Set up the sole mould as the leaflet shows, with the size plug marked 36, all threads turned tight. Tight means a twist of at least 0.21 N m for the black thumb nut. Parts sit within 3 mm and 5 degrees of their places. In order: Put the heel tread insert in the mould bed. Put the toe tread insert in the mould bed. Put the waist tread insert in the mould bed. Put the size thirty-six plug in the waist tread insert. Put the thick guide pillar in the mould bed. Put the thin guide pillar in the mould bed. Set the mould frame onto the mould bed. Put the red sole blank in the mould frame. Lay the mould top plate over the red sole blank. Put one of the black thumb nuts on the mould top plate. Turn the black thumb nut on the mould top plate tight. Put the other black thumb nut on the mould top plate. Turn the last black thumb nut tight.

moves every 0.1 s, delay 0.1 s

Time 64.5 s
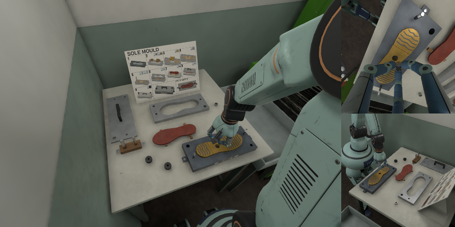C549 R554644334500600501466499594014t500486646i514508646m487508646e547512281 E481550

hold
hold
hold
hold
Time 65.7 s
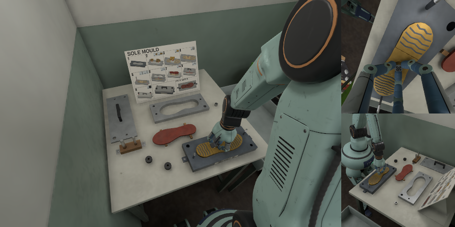C549 R555656334501600498468502595014t500486646i514508646m487508646e548517291 E481550

hold
hold
Rt500510496i488494494m512493494
Rt500503498i496498498m504498498
Rt500499500i501501500m499501500
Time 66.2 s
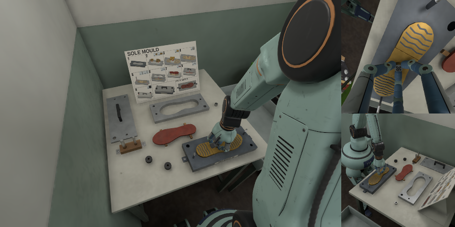C549 R555656334501600499468502595014t500486646i514508646m487508646e548517292 E481550

R500500500t500497500i503501500m497502500
R500491500t500495500i504502500m496503500
R500481500t500493500i506503500m494503500
R500477499i503502500m496502500
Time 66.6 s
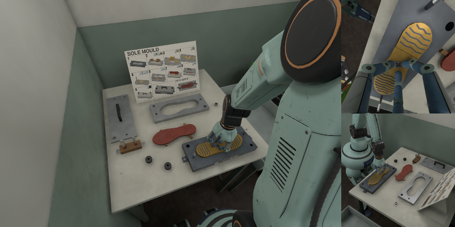C550 R555652334501600499468502595024t500480646i518510646m483511646e548515288 E481550

R500479499
R500488500
hold
hold
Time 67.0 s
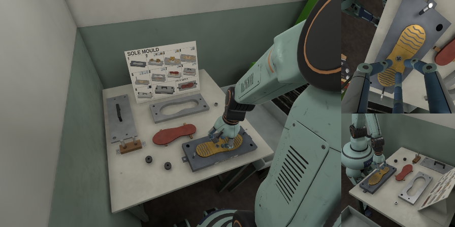C549 R555646334501600499468502595029t500477646i520511646m480512646e548513283 E481550

R500500500
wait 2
R495492501502499500500t500502499i498499499m502499499
R487484501504497500500t500505498i494496497m506496497
R471481501510494501500t500501500i499499500m502499500
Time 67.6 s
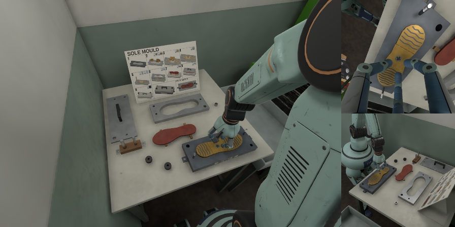C550 R553644334501600501467500594027t500478646i519511646m481511646e547512278 E481550

R457483502515492503500t500503499i496497498m505497498
R446485503517489504500t500497501i503502502m497502502
R441487503516487505500t500498501
R438489503514486506500m496502502
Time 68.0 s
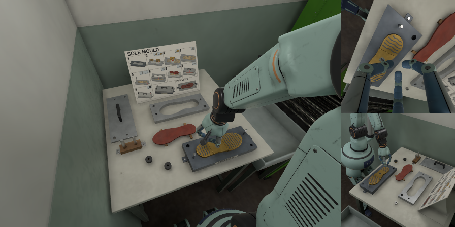C549 R537638336497598519457482588021t500480645i516509645m485509645e545509268 E481550

R438490503511486506500
R438492503507486505500
R437494502503486504500
R435497501500485503500
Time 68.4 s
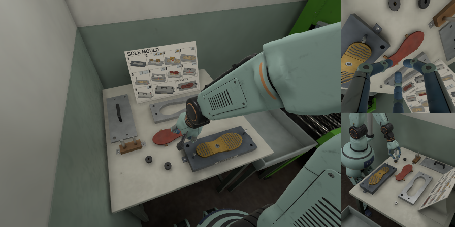C549 R507633338484593533440465572028t500478646i519511646m481511647e542508267 E481550

R435499499498485502500
R435502499496486499500
R435504498494486496500
R434506498490487492500
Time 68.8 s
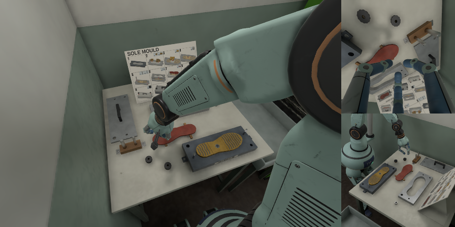C549 R480633337479594525426468559028t500478646i519511646m481511647e532512276 E481550

R436508497488488489500
R439510497488488487500
R448510497489490488500
R465512497492494492500
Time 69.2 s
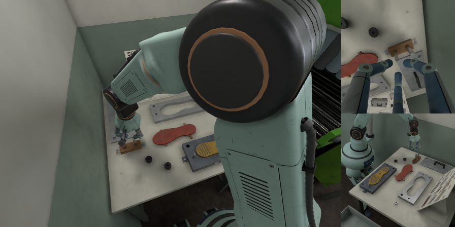C549 R454636335494600506413492548028t500478646i519511646m481511647e511525288 E481550

R480514497496496496500
R491509499498498498500
R498503500
hold
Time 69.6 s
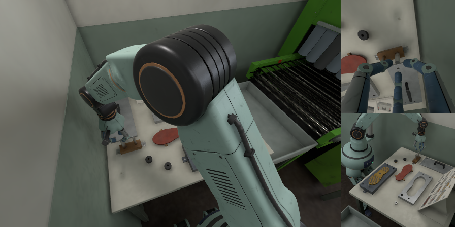C549 R446641334501600500410501544028t500478646i519511646m481511647e505530291 E481550

hold
hold
R501506501
R501514502
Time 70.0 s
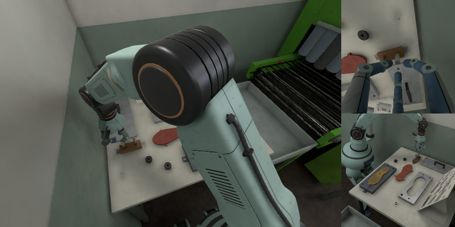C549 R446641335500600500410500544028t500478646i519511646m481511647e505530291 E481550

R501519502
R500520501
R500516500
R500512499
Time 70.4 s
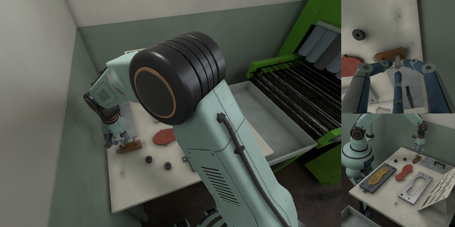C549 R446649335500600500410501544028t500478646i519511646m481511647e502534294 E481550

R500506500
hold
hold
hold
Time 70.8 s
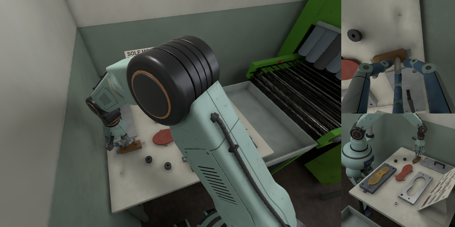C549 R446651335500600500410500544028t500478646i519511646m481511647e502534294 E481550

Rt500504500i496498500m504498500
hold
Rt500505500i496498500m504497500
Rt500504500i496498500m504497500
Rt500504500i496498500m504497500
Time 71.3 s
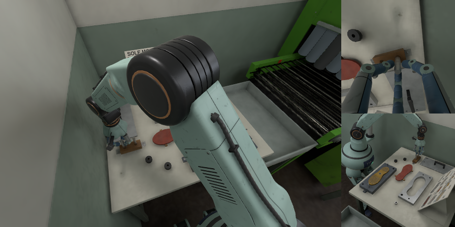C549 R446651335500600500410500544018t500483646i515509646m485508647e502534294 E481550

Rt500504500i496497500m505498500
Rt500505500i496497500m505498500
Rt500503499i496497498m505497498
Rt500511494i486492491m515491490
R500499500t500518489i477487483m523486482
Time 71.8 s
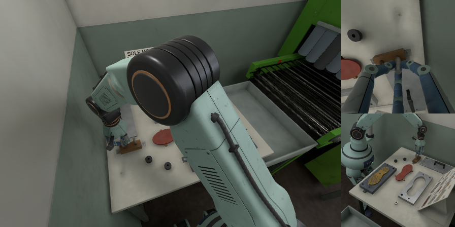C549 R446651335500600500410500544012t500486647i512507647m488507647e502534294 E481550

R500493500t500520488i475486482m525485481
R500485500i476486482
R500480499
R500480499
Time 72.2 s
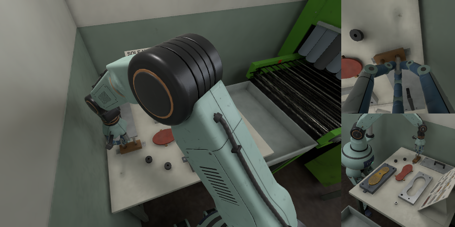C549 R446647335500600500410500544009t500487646i511507646m489506646e503532292 E481550

R501487500
hold
R500500500
hold
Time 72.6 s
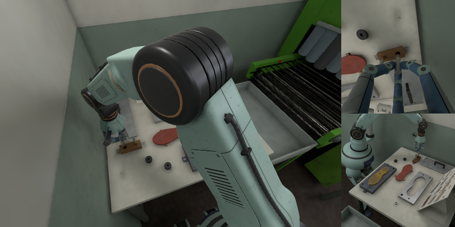C549 R446642335500600500410500544009t500487646i511507646m489506646e504531292 E481550

hold
hold
R505493496501501502500
R512488492501503504500
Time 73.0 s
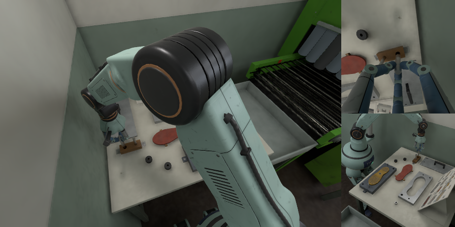C550 R447642334499600500411499545009t500487646i511507646m489506646e506529291 E481550

R526486486503505508500
R539489482505507511500
R550491487507510511500
R557492494508511510500
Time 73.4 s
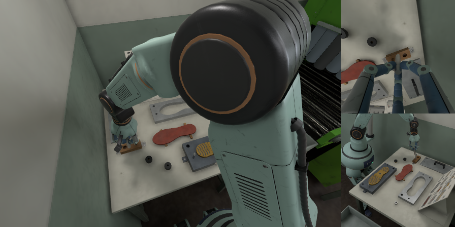C549 R459637329487599507416486552009t500487646i511507646m489506646e517520284 E481550

R559494501508512507500
R559496506506512503500
R558498509502512499500
R557499510498512495500
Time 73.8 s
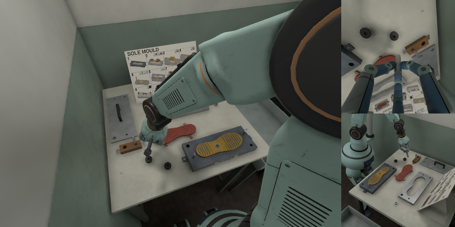C549 R487635331481596520429473565009t500487646i511507646m489506646e537510272 E481550

R558500510493512492500
R558502509490512491500
R551505509489511490500
R545508508489509490500
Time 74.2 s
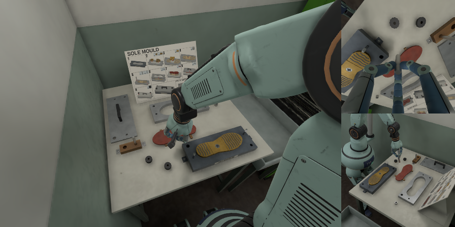C549 R512636334495599510440489579009t500487646i511507646m489506646e540510273 E481550

R529512505492506493500
R515514503495503496500
R506509502
R502503501
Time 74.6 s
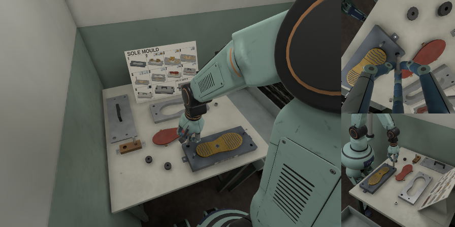C549 R521641335501600501444499583009t500487646i511507646m489506646e539512279 E481550

R500500500500500499500
hold
hold
hold
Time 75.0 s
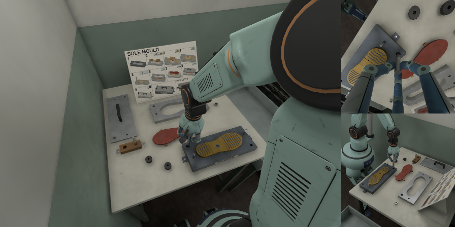C549 R521641335502600501444500583009t500487646i511507646m489506646e539512280 E481550

R500506501
R500512501500500499500
R501511501
R500508500t500520488m523484482
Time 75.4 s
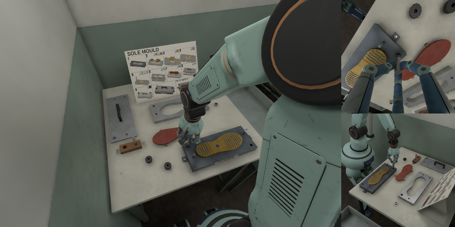C549 R521644335503600501444501583009t500487646i511507646m489506646e538514282 E481550

R500509499
R500510499
R500510500
R500510500
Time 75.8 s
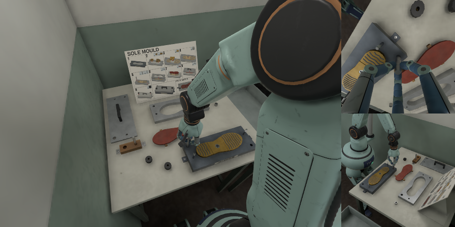C549 R521649335503600501444500583009t500487646i511507646m489506646e537515286 E481550

R500506500
hold
hold
R500500500t500515491i482489488m518488487
Rt500505498i494496497m507496497
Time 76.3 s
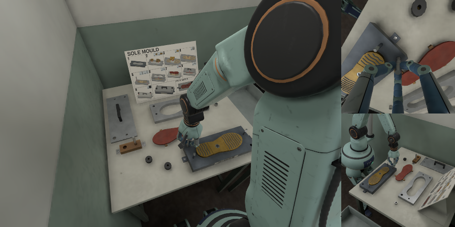C549 R521650335503600501444500583009t500487646i511507646m489506646e536516287 E481550

Rt500499500i501500500m499500500
R500497500t500497500i503502500m497502500
R500489500t500496500i504503500m496502500
R500480500t500494500i505503500m494504500
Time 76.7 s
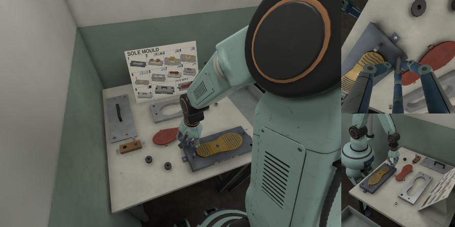C549 R521648335503600501444500583016t500483646i514508646m486507647e537515285 E481550

R500477500t500496500
R500480500m497502500
R500488500
R500496500499500500500
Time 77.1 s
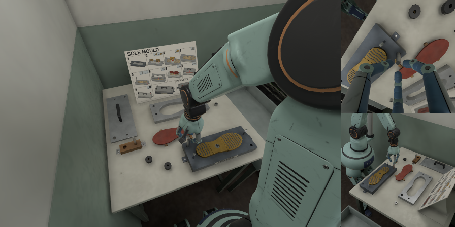C549 R521640335503600501444500583025t500479646i517511646m482510647e539512279 E481550

Ri501500500
hold
R500498500t500501500i499499500m502499499
R497491500502499501500i500499500m501500500
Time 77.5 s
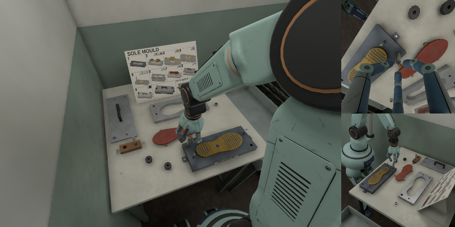C549 R521640335503600501444501583025t500479646i518510646m482510647e539512279 E481550

R491484501505498503500
R476483502513495507500
R461485504520491510500t500499500i500501500
R450487505521487511500
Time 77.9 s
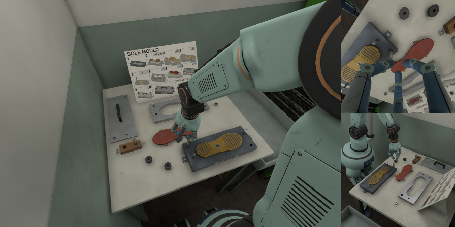C549 R511633337493598519438481576024t500480646i518510646m482510647e541509270 E481550

R444490505518486511500
R442496505510485507500
R440500504503485503500
R438505503495485497500
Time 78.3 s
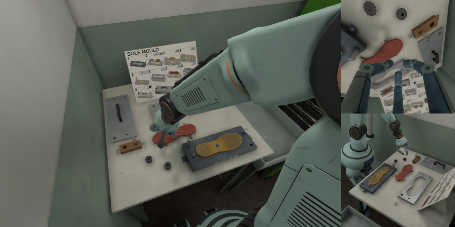C549 R486631340478592531427463557025t500479646i518511646m482510647e537510272 E481550

R438510501489485490500
R444514500484487485500
R452516499482490484500
R468516499486493488500
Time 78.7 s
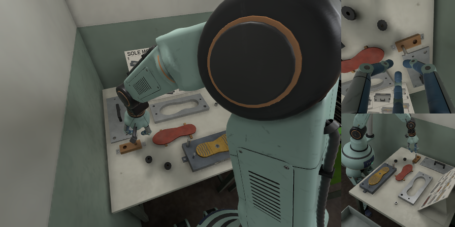C549 R463636339494600507412491547025t500479646i518511646m482510647e518521287 E481550

R484516499493496493500
R494510499
R499503500499500500500
hold
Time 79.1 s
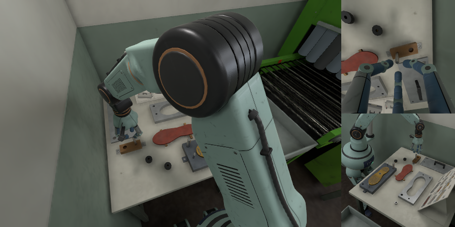C549 R458641339500600500410500544025t500479646i518511646m482510647e511526291 E481550

hold
R500500500
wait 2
R501507501
R502514502
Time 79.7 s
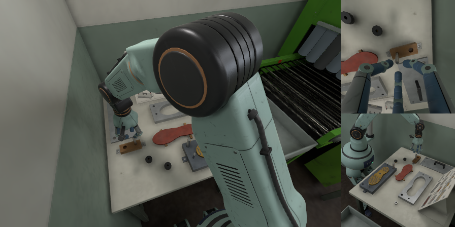C549 R458641339500600500410500544025t500479646i518511646m482510647e511527292 E481550

R501518502
R500519501
R500517500
R500512499
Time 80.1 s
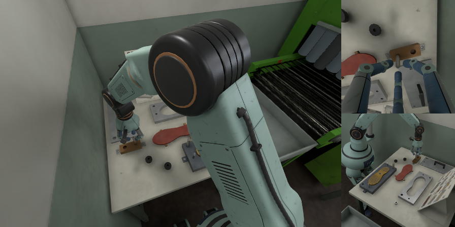C549 R459649339500600500410500544025t500479646i518511646m482510647e509530295 E481550

R500506500
hold
hold
hold
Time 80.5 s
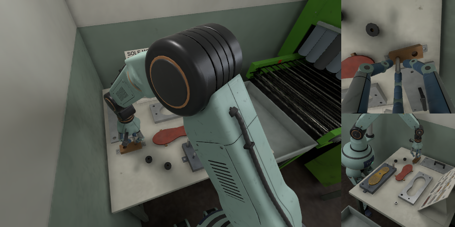C549 R459651339500600500410500544025t500479646i518511646m482510647e508531295 E481550

Rt500504500i496497500m504497500
hold
Rt500504500m505497500
Rt500504500i496498500m505497500
Rt500504500i496498500m505497500
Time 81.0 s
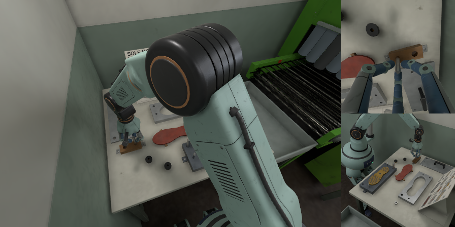C549 R459651339500600500410500544014t500484646i514508646m487507647e508531295 E481550

Rt500504500i496498500m505497500
Rt500505500i496497500m505497499
Rt500503499i496497498m505497497
Rt500510494i486492491m515492490
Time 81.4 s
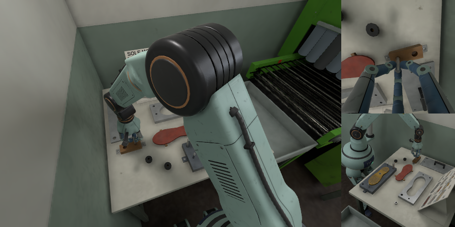C549 R459651339500600500410500544008t500487647i511506647m490505647e508531295 E481550

R500499500t500518489i477487483m524487482
R500493500t500520488i475486481m526485480
R500485500
R500480500m524486481
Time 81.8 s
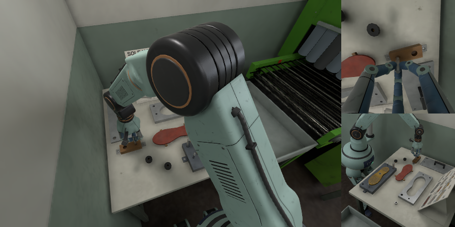C549 R459648339500600500410500544005t500488646i510506646m492505646e509529294 E481550

R500480500
R500488500
R500495500
hold
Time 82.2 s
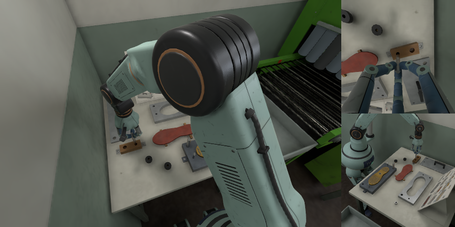C549 R459642339500600500410500544005t500488646i510506646m492505646e511527292 E481550

R500500500
R501500500
R508495501501502501500
R517489502502505502500
R533488502504510504500
